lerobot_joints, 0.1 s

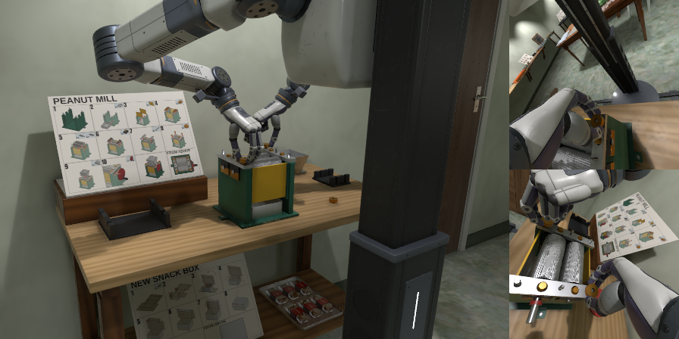R joints 63 45 -91 105 70 -39 -6, 479 -84 977, -1 0 -100, 40 92 0, 20, tips 14 29 124, 24 63 125, 6 65 125, -10 43 56, -22 42 51. L joints 65 34 -93 101 104 -74 -90, 356 70 979, 0 -1 -100, 87 49 0, 20, tips 14 -30 124, 25 -64 126, 7 -65 125, -10 -42 56, -22 -42 51. Torso joints 876. Base. Camera -586 644 1261, 81 -52 -28, -54 -84 1
{"right_j1.pos": 63.0, "right_j2.pos": 45.0, "right_j3.pos": -91.5, "right_j4.pos": 104.6, "right_j5.pos": 69.8, "right_j6.pos": -38.5, "right_j7.pos": -5.6, "right_grip.pos": 21, "right_thumb_x.pos": 13.7, "right_thumb_y.pos": 29.3, "right_thumb_z.pos": 124.1, "right_index_x.pos": 24.0, "right_index_y.pos": 63.3, "right_index_z.pos": 125.3, "right_middle_x.pos": 6.0, "right_middle_y.pos": 65.2, "right_middle_z.pos": 124.9, "right_ring_x.pos": -10.0, "right_ring_y.pos": 43.0, "right_ring_z.pos": 55.7, "right_little_x.pos": -21.8, "right_little_y.pos": 41.7, "right_little_z.pos": 50.8, "left_j1.pos": 64.7, "left_j2.pos": 33.6, "left_j3.pos": -93.2, "left_j4.pos": 101.3, "left_j5.pos": 103.6, "left_j6.pos": -73.9, "left_j7.pos": -89.6, "left_grip.pos": 21, "left_thumb_x.pos": 14.3, "left_thumb_y.pos": -29.8, "left_thumb_z.pos": 124.0, "left_index_x.pos": 24.6, "left_index_y.pos": -64.3, "left_index_z.pos": 125.5, "left_middle_x.pos": 6.6, "left_middle_y.pos": -65.0, "left_middle_z.pos": 125.5, "left_ring_x.pos": -9.9, "left_ring_y.pos": -42.1, "left_ring_z.pos": 56.1, "left_little_x.pos": -21.8, "left_little_y.pos": -41.5, "left_little_z.pos": 50.9, "t1.pos": 876.4, "forward.pos": 0.0, "left.pos": 0.0, "turn_left.pos": 0.0}

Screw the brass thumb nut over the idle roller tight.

{"right_j1.pos": 49.3, "right_j2.pos": 44.4, "right_j3.pos": -77.4, "right_j4.pos": 111.5, "right_j5.pos": 42.3, "right_j6.pos": -50.7, "right_j7.pos": 25.9, "right_grip.pos": 5, "right_thumb_x.pos": 17.2, "right_thumb_y.pos": 48.1, "right_thumb_z.pos": 118.3, "right_index_x.pos": 22.4, "right_index_y.pos": 53.8, "right_index_z.pos": 122.3, "right_middle_x.pos": 5.7, "right_middle_y.pos": 55.4, "right_middle_z.pos": 121.0, "right_ring_x.pos": -10.1, "right_ring_y.pos": 43.3, "right_ring_z.pos": 55.5, "right_little_x.pos": -21.4, "right_little_y.pos": 41.7, "right_little_z.pos": 50.8, "left_j1.pos": 67.0, "left_j2.pos": 27.5, "left_j3.pos": -95.7, "left_j4.pos": 97.4, "left_j5.pos": 103.7, "left_j6.pos": -84.1, "left_j7.pos": -104.0, "left_grip.pos": 5, "left_thumb_x.pos": 16.0, "left_thumb_y.pos": -46.4, "left_thumb_z.pos": 119.1, "left_index_x.pos": 21.9, "left_index_y.pos": -54.5, "left_index_z.pos": 122.5, "left_middle_x.pos": 6.4, "left_middle_y.pos": -55.2, "left_middle_z.pos": 121.9, "left_ring_x.pos": -10.4, "left_ring_y.pos": -41.6, "left_ring_z.pos": 56.7, "left_little_x.pos": -21.0, "left_little_y.pos": -40.7, "left_little_z.pos": 51.5, "t1.pos": 876.9, "forward.pos": 0.0, "left.pos": 0.0, "turn_left.pos": 0.0}
